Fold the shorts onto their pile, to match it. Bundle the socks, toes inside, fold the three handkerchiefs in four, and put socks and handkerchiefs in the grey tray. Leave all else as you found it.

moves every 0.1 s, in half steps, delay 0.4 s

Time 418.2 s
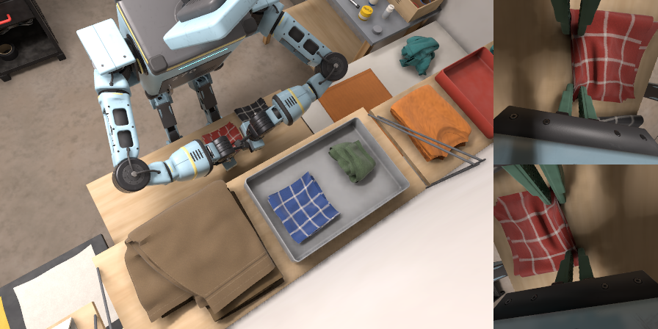C568 R515805368508598519557511419007e444731323 L533806384479598502456489589007e602728427

L501508506501500498490
hold
hold
R496498502496496499500 L499494504498502499500e502514508
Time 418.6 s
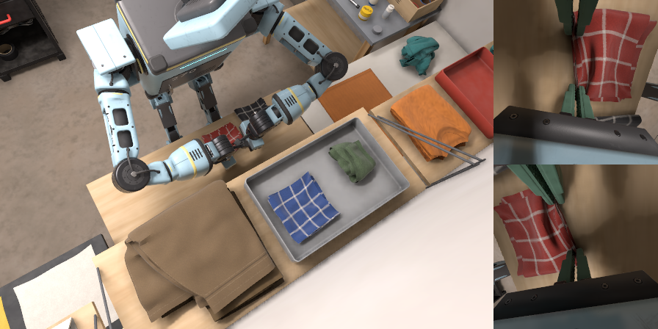C568 R514805368508598520557512419006e444731323 L533806384478598502456488589005e603728428

R496482502493492496500 L498478503495502497500e503532521
R497462501492490495500 L500458500492502495500e503540528
R499444497490490493500 L502442497490504493500e501532524
R501438496492496495500 L503436495492504495500e503510514
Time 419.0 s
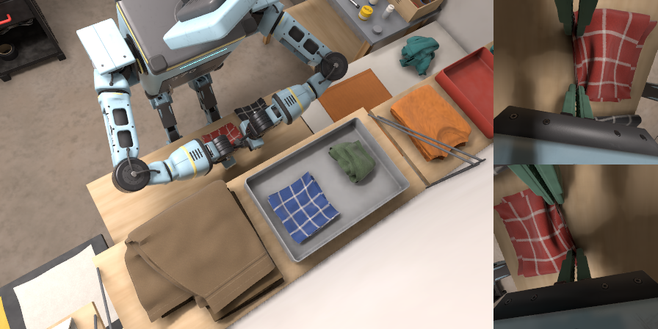C568 R514805369508598520558512419005e444731323 L533806385479598502456489589003e603728428

R503436492495502497500 L505434492493504496500e503488502
R504434491495504497500 L508436488495504497500
R505434489495504497500 L507436486495504497500
R502436489495506497500 L508434484494504498500
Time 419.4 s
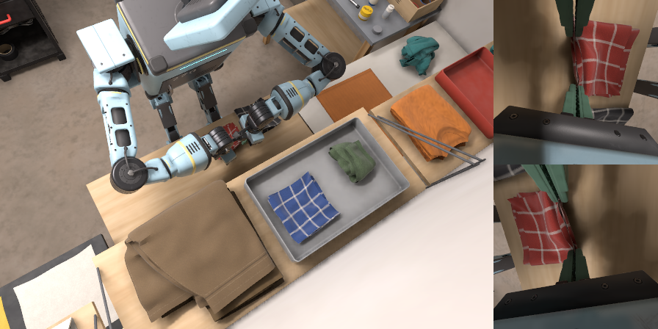C568 R514796369511598514563503423002e444726321 L532795384482598496458496591003e603735433

R506436487495506497500e496458495 L508434484494504498500
R507436486495506497500e499454497 L509438482495504497500
R507436483493506496500 L510438480495504497500
R508438481492506497500 L511438479494504498500
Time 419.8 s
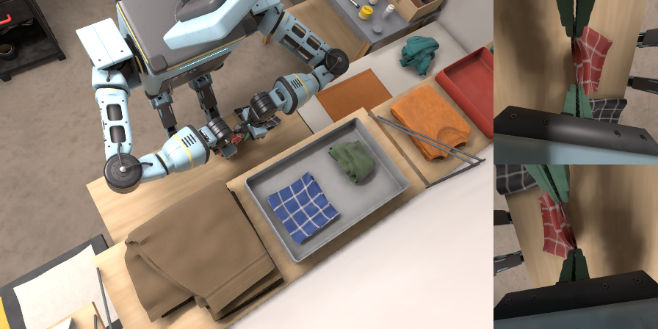C568 R515781367515598510561499421002e443718320 L534781381485598492461502592003e604730432

R509442479494504498500 L511440476492504497500
R509454482497504498500 L510452480495504497500
R506468487497504498500 L507466486497502498500
R503484492 L504484491
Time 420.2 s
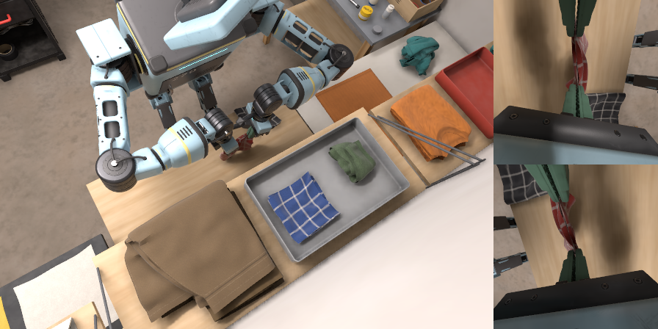C568 R516766363519598504557493418002e441708319 L536766377486598487463507593003e605723430

L502496497
R500500500 L502500501
hold
hold
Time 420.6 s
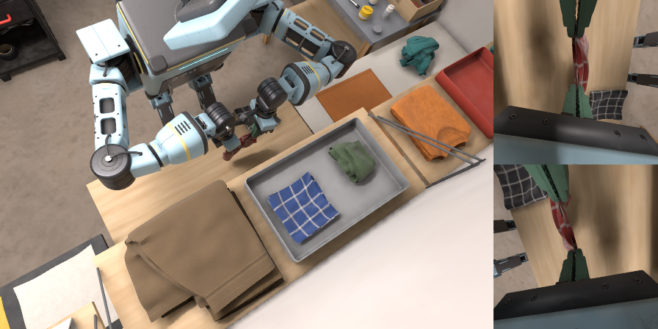C568 R518757360520598501554490417002e441703319 L538757373487598484465511593003e605717428

hold
hold
hold
hold
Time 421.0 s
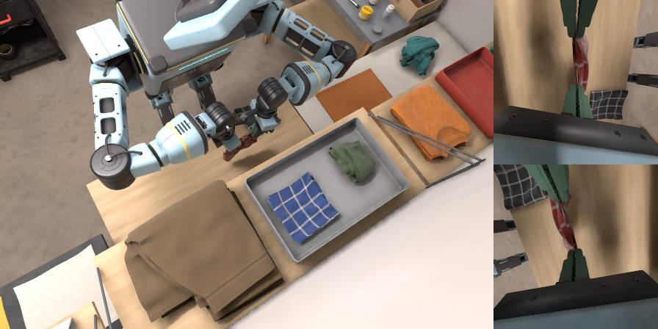C568 R518757360520598501554490417002e441702319 L538757373487598484465511593003e605717428

R499496497 L500498500
R502484494 L503484495e501484498
R504466491498502499500 L505466489498500499500
R507446486495502497500 L508446484497500498500
